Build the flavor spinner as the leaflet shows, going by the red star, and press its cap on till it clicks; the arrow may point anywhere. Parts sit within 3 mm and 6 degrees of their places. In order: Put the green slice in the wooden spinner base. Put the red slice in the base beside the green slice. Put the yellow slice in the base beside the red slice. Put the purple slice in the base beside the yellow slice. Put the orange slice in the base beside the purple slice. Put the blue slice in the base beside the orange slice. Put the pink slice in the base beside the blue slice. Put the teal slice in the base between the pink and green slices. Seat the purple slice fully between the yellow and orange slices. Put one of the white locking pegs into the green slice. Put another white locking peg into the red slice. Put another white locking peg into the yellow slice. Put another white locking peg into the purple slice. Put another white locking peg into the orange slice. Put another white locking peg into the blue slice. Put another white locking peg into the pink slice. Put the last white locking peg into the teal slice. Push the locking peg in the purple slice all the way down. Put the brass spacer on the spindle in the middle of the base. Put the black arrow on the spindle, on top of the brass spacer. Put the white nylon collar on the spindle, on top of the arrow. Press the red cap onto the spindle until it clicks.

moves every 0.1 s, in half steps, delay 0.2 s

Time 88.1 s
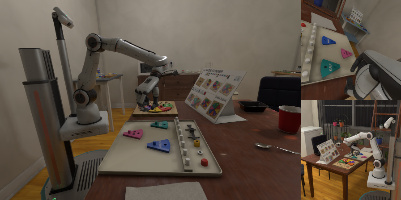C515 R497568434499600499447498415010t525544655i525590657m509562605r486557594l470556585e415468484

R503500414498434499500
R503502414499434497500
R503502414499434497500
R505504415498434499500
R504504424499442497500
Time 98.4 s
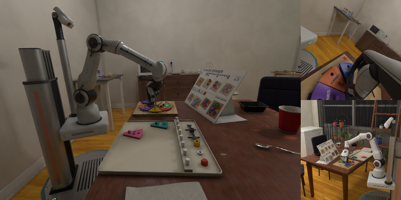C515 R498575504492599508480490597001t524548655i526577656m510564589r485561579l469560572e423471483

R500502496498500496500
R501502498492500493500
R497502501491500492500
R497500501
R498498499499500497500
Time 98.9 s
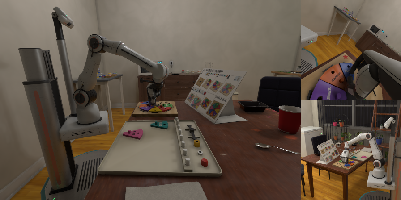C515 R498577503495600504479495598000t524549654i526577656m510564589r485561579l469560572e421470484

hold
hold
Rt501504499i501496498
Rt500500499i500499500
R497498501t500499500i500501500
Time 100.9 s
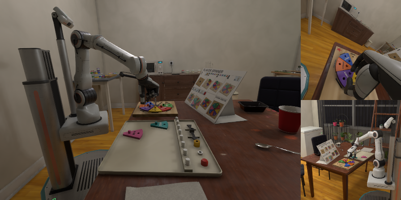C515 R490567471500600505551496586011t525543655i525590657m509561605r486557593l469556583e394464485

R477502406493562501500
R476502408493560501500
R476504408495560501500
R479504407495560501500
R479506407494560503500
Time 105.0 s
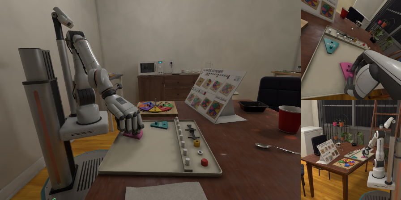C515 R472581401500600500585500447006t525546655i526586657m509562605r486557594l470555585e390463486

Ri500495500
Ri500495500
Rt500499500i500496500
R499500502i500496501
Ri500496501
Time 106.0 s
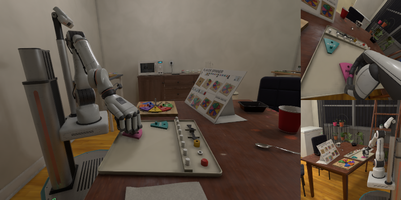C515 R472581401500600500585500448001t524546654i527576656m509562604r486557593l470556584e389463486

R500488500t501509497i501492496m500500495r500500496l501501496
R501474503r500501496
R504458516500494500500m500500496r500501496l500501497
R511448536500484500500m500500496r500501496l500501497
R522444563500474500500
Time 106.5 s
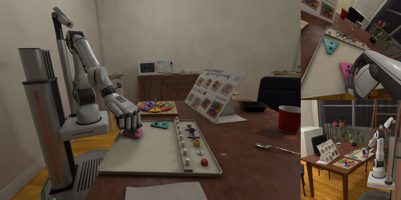C515 R473576403500600500586500449000t525548654i526576656m509562597r486558586l470557578e387463489

R529448586500464500500m500500496r500501496l500501497
R535456600502458501500m500501496l500501497
R535466605503456499500
R536470606503454499500m500502498r499502498
R537474609504454500500
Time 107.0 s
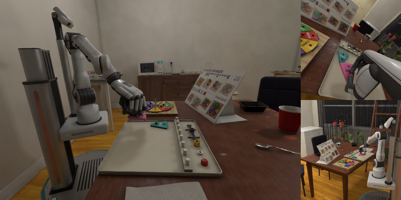C515 R480564423500600498597500476000t525548654i526576656m509562591r486558581l469559573e379464497

R537478609504454500500
R536482610505454499500
R537484609505454499500
R537486609504454500500
R539490610504454500500
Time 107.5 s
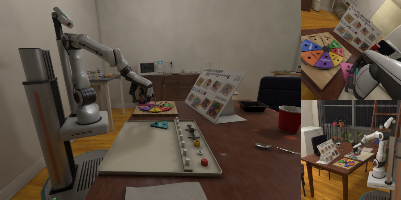C515 R491558455500600498597501524001t525548654i526576656m509564589r485560580l469559573e376464496

R539492610505454499500
R538498611505454499500
R538500611504454498500
R537506609504454498500
R536514606505456499500
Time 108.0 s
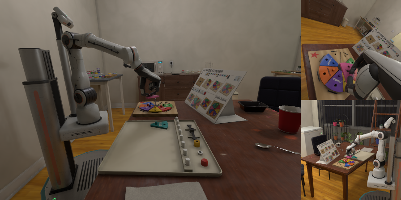C515 R501556485499600498578502563001t525548654i526576656m509564589r485560580l469559573e384463490

R531530591505462499500
R524540571505470499500
R513548542505482499500
R505550515
R501540503
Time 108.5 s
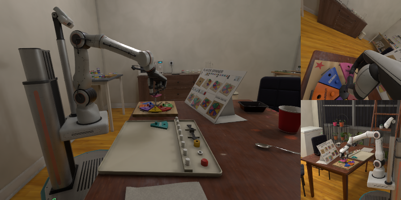C515 R509563506499600499555501584001t525548654i526576656m509564589r485560580l469559573e399464488

R500524500
R498512499
Rt500506498i501494497m500500499r500501499l500500499
Rt500504499i500496498
Ri501496498m500500501r500501500l501500500
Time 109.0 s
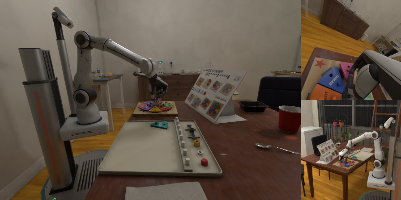C515 R509571507500600500554500584001t524548654i526577657m509564589r485560580l469559573e402465487

Rr500500501l501500501
Rm500499502
R498498499
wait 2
R498498499
hold
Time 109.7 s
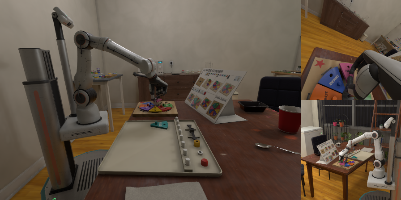C515 R509571507500600500554500584001t524548655i526577657m509563591r486560580l469559573e402465487

hold
R498506499507500499500
R499512497514500499500
R500516496517500498500r500500501l501499501
R500514496515500497500t501505498i501495497r499500500l501500500
R498512496t501506498i501494497m500501499r500501499
R498510499
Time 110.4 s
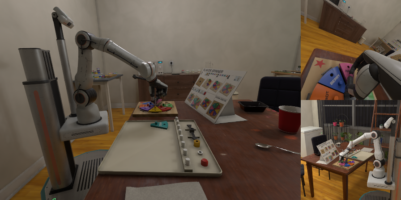C515 R509575506501599512554489583001t524548655i527577657m509563591r485560581l469559573e405465486

R499506497l500500499
R499502495497500501500m500500499
R498502496492500502500
R499504502488500500500
R501502503491500500500
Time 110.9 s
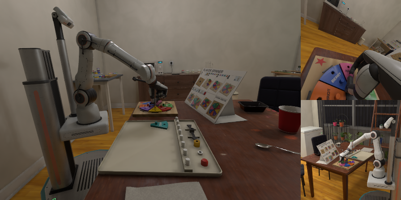C515 R509577506501600509554492584001t524548655i526577657m509564589r486561580l469559572e406465486

hold
R498498499
hold
Rt501505498i501495497
Rt500502499i500498499
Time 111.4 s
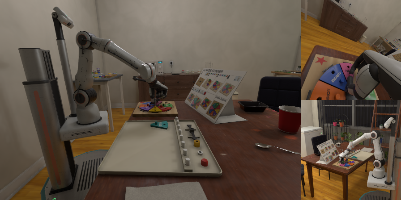C515 R509577506501600506554495584001t524548655i526577657m509564589r486561580l469559572e405465486

R500496500t500499500i500501500
Rt500498500i500501500
Rt500498500i500502500
Rt500498500i500502500
R498496499t500495500i499507500m500499503r500499502l500499502
R498488499t500494500i498510499m500499508r500500505
R498474499t501497500i499508499m500497510r500497508l501497507
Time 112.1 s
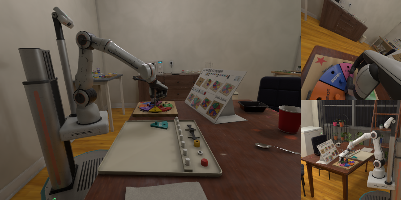C515 R509577506501600506554495584005t524545655i526580657m509564589r486561580l469559572e405465486

R497448498500502500500t500501500m499499510r500499505l501499504
R497430489500506500500t500503500m499500508r500496506l502497505
R497430457499522502500r500498505l501498504
R495446424499540502500m500500503l501498504
R494468405497550501500r500500503
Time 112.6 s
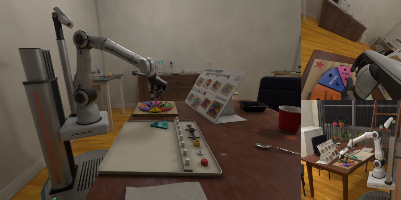C515 R509563502502600505561495579011t524543655i525590656m509562604r486557590l470555580e397464487

R494486398496556502500m500500501l500501502
R494500393496558502500
R494506393495556501500l500501502
R495512396494556503500r500500501
R496514394494556503500
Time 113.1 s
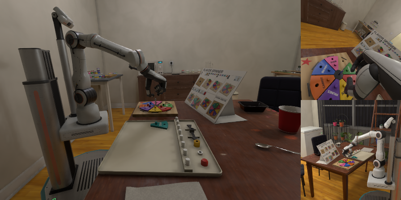C515 R507559473502600504592497538010t524544655i525590656m509561605r486557593l470555584e386463490

R494518393495556504500
R496522394495556504500
R496528394495558501500
R495528396495556501500
R495530407495548501500
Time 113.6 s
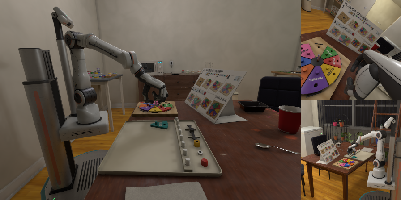C515 R506563447500600502600500491010t524544655i525590656m509561605r486557594l470555585e387463489

R496530417495542501500
R497530436495534501500
R497528452494526499500
R499526469496516500500
R499520486496508500500
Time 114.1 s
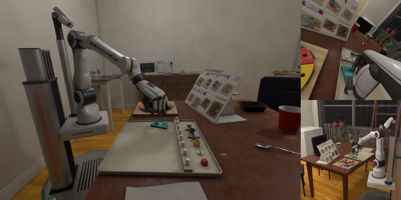C515 R505572424500600502587500451010t524544655i525590656m509561605r486557594l470555585e394464485

R499512495
R498504499497500501500
hold
hold
hold
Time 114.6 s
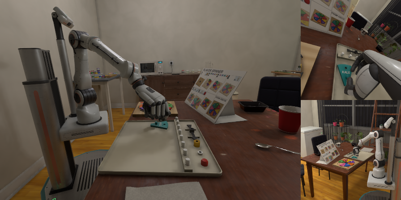C515 R505575422500600500585500448010t524544655i525590656m509561605r486557594l470555585e395464484

hold
hold
R501506503
R501516505
R500522504
R499524502
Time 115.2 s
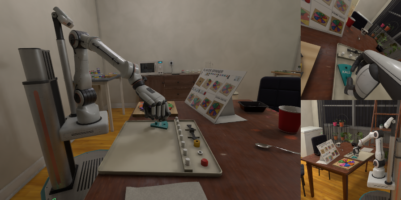C515 R505576422500600500585500448010t524544655i525590656m509561605r486557594l470555585e396464484

R500520500
R500512500
R500504500
hold
hold
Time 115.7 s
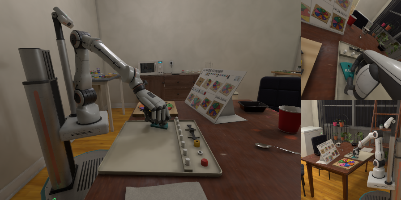C515 R505581422500600500585500448010t524544655i525589656m509561605r486557594l470555585e398464482

R497500501t500505500i500496501
hold
Ri500495500
Rt500499500i500495500
Rt500497500i500495500
Ri500495500
Ri500495500
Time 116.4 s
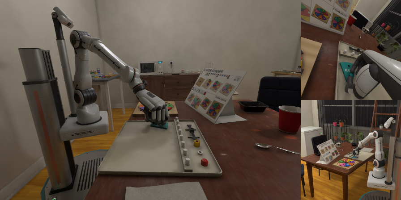C515 R505581423500600500585500448004t524547655i525584656m509561605r486557594l470555585e398464482

Ri500495500
Ri500495500
Ri500495500
Rt500504499i500499499
Rt501508498i501498498m500501498r500501497l501500498
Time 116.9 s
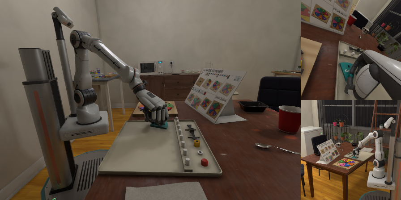C515 R505581422500600500585500448003t524545655i526577656m509561605r486557594l470555585e398464482

Rt501510497i501495497m500500495r500500496l501501496
Rt501509497i501493497r500500496
R500492500t501509497i501492497m500500495r500500496l501501496
R500480500m500500496r500500496l501501496
R503464511500498500500m500500496r500500496
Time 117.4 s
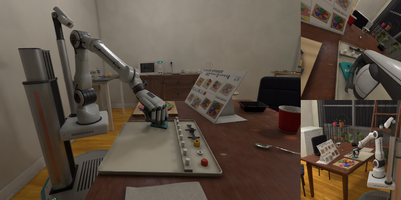C515 R505581423500600500585500448000t524548654i526577656m509561600r486557590l470556581e398464482

R504452530500492500500m500500496r500501496l500501497
R509446556500484500500m500500496r499501496l500501497
R514446584500478500500m500500496r499501496l500501497
R517450604502472501500m500500496r499501496l500501497
R518458614502468501500
